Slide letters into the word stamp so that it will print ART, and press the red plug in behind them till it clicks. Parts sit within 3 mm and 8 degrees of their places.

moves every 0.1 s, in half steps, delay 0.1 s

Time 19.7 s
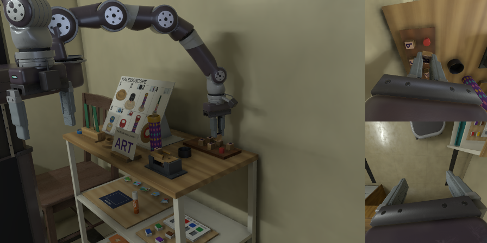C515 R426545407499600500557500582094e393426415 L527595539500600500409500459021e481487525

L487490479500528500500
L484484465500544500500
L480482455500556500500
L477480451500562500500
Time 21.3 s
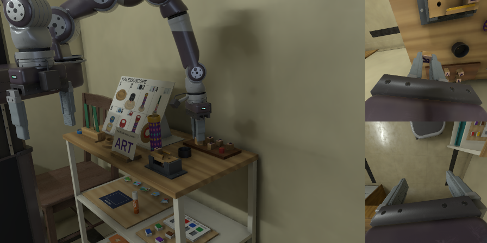C515 R426545407499600500557500582094e393426415 L507588510501600500468500595021e480466508

L455498479502564501500
L454496481502564501500
L451496482499564502500
L450494485499564502500
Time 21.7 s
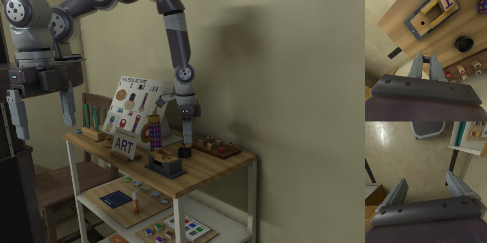C515 R426545407499600500557500582094e393426415 L498588505500600500514500599021e479463505

L447494487500564500500
L447496487500562500500
L449498487500560500500
L458502491500550500500
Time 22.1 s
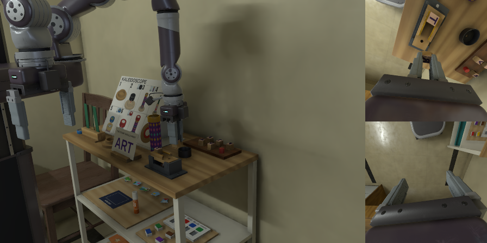C515 R426545407499600500557500582094e393426415 L487587503500600500557500582021e478461503

L468508493500538500500
L482516497500520500500
L492516499
L497510501
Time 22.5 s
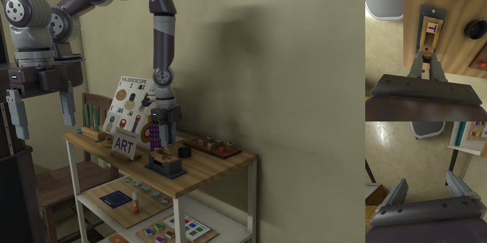C515 R426545407500600500557500582094e393426415 L482590502500600500575500567021e477462502

hold
hold
L496498498
hold
hold
